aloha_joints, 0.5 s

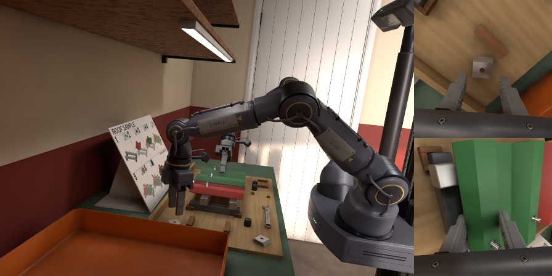R joints 14 42 16 90 11 51 -9, 521 -104 79, 0 63 -78, 0 78 63, 42. L joints 5 51 5 60 -25 70 44, 617 265 72, 0 0 -100, -61 79 0, 44. Torso joints 510. Base. Camera 428 1059 439, 14 -97 -19, -98 -16 9
[0.095, 0.892, 0.083, 1.042, -0.440, 1.224, 0.770, 0.40, 0.250, 0.727, 0.285, 1.562, 0.188, 0.889, -0.152, 0.38, 0.510, 0.000, 0.000, 0.000]

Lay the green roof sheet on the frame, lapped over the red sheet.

[0.095, 0.892, 0.083, 1.041, -0.440, 1.224, 0.770, 0.40, 0.251, 0.730, 0.285, 1.570, 0.186, 0.874, -0.159, 0.51, 0.510, 0.000, 0.000, 0.000]
